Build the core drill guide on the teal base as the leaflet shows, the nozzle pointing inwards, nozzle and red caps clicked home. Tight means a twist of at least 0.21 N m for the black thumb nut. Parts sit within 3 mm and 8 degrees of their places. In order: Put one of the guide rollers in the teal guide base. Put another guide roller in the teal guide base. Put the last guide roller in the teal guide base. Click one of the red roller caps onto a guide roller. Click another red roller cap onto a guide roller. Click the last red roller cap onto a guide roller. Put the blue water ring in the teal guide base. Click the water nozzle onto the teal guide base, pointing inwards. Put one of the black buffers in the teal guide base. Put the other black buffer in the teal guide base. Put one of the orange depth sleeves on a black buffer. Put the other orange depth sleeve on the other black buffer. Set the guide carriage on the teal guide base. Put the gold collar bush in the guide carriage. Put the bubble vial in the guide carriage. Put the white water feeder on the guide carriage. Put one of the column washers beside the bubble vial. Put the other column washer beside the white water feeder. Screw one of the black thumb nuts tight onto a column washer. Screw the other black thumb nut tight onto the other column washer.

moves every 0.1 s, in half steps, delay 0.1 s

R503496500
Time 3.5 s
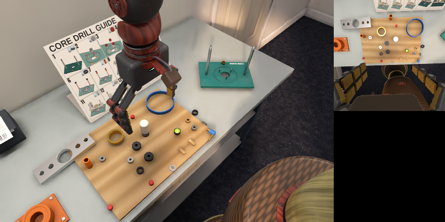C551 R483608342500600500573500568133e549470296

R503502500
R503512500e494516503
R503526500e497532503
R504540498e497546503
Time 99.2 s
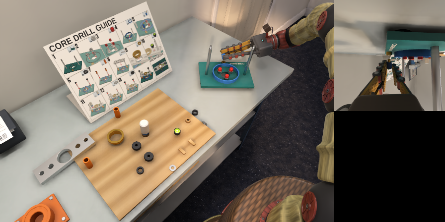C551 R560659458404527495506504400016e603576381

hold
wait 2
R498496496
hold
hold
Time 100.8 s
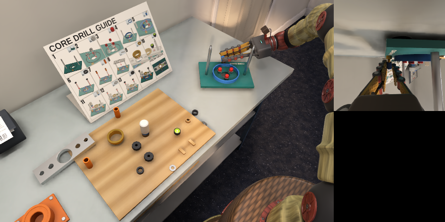C551 R560662458405530495506504400016e603576381

R501500499500500497500
R506498497500502486500
R510496498496502475500
R510494498496502466500
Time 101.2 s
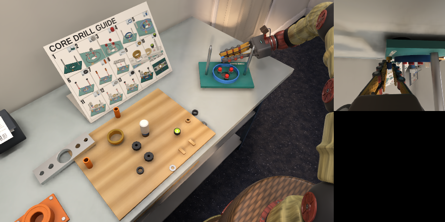C551 R560662458407537495506503400016e602572380

R507494498498500465500
R504496496500500465500
R501496496502500466500
R500496494502500466500
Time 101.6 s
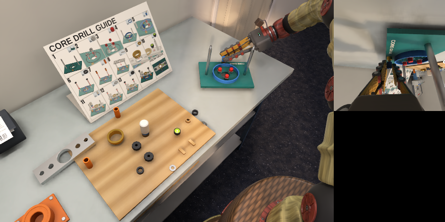C551 R561662459419558495506501400017e597561376

R500496494502500466500
R498496493499500466500
R498496493499500466500
R498498493502500466500
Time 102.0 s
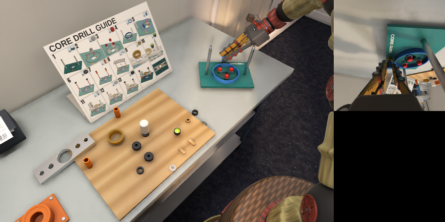C551 R560661459437577496506500400016e590552373

R498496493502500466500
R497496492502500466500
R497496492500500467500
R496496493500500467500
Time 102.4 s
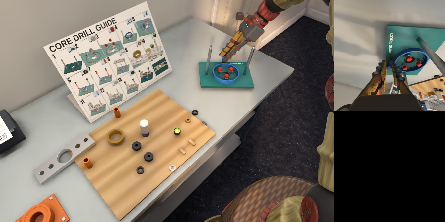C551 R560661458456590498506501400016e583545369

R497496494500500465500
R496496496500500465500
R496494496502500466500
R496494496502500466500
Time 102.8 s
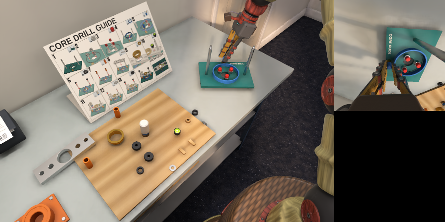C551 R559660458476597498506500400016e575541367

R496494496502500466500
R496494496502500469500
R496492496502500474500
R497492497501500484500
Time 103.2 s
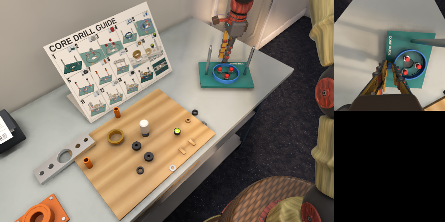C551 R558660458497600500506500400016e567539365

hold
hold
R500494497500500500492
R500494497
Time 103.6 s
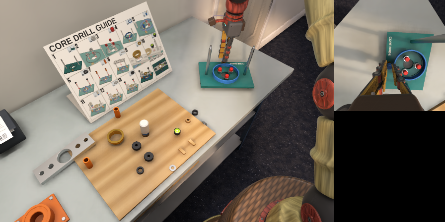C551 R558660458500600500506500400016e566539365

hold
hold
hold
hold
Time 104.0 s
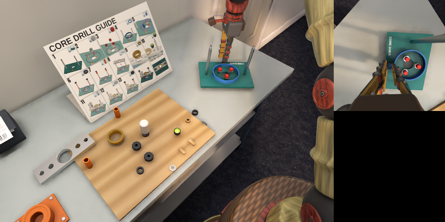C551 R558660458500600500506500400015e566539365

hold
hold
R500494497500494500500
R500494497500458500500
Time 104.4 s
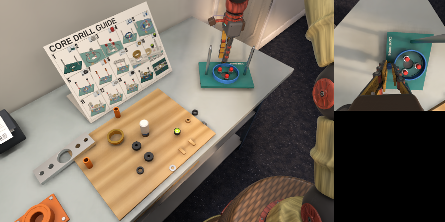C551 R558660458500600500508500400015e566539365

R500494497500420500500
R500498497500400500500
R500498497500396500500
R500498497500396500500
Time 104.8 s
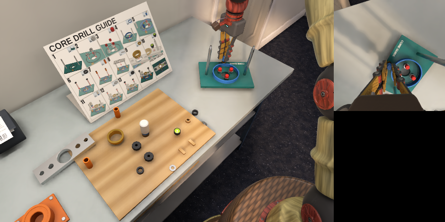C551 R558660458501600500566500425014e566539365

R500498497500396500500
R499498499500396500500
R497498497500396500500
R498498496499394501500
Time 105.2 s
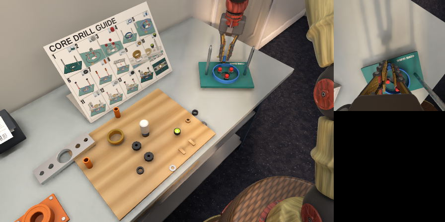C551 R558660458501600500599499489014e566539365

R498498496499394501500
R498498496499396501500
R498498496500396500500
R498498496500396500500
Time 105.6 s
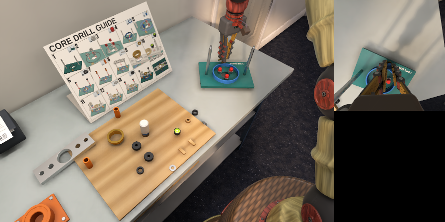C551 R558660458501600500574499567014e566539365

R498498496497394500500
R498498496497394500500
R498500496499402501500
R498500496500438500500
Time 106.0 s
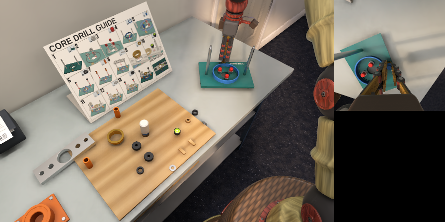C551 R558660458501600500513500599014e566539365

R498498496500476500500
hold
R498498496499500501500
Re499502510
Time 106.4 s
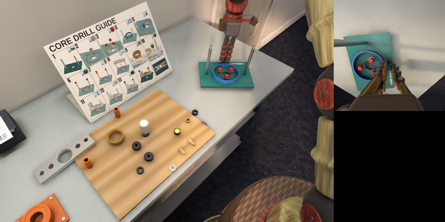C551 R558660458501600500509500600014e566539365

hold
hold
hold
R498506496499502504500
R498512496
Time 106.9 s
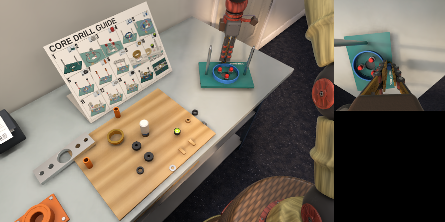C551 R558660458501600500508500600014e566539365

R500518494499500504500
R500520494
R500524494
R500526494497502500500
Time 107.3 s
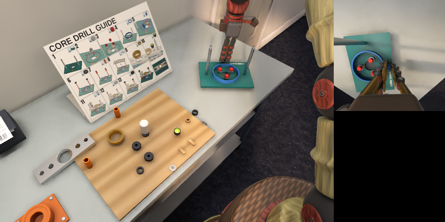C551 R558661459499600500508500600014e567540367

hold
hold
hold
R500512494
R500504494
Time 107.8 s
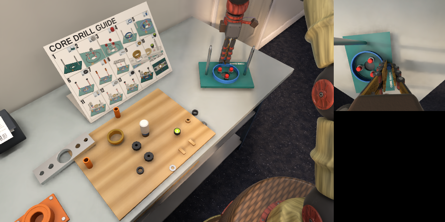C551 R558662459499600499508501600014e567541367

R500498494
R500494494
hold
hold
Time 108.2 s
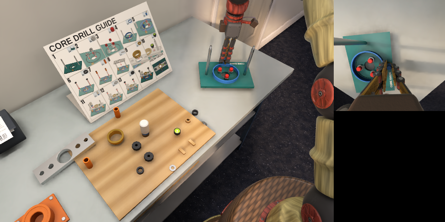C551 R558662459499600499508501600014e567540366

hold
hold
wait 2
R500498494500502500511
hold
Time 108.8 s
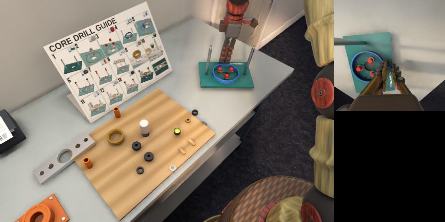C551 R558662459499600500508500600014e567540366

hold
hold
hold
hold
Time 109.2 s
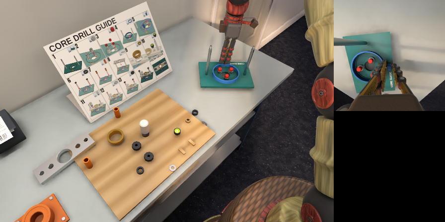C551 R558662458499600499509501600025e567540366

R500496497499500501515
R500494497
R500492497500500500500
R500490497
